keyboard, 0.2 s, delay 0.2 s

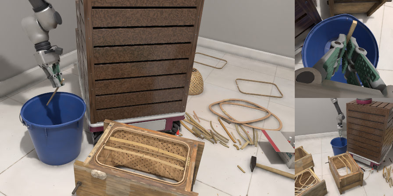R -340 557 981, 36 90 -26, -59 0 -80, 5. Camera 945, 4 52 85, 100 -8 0

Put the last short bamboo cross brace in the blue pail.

> f52 x5
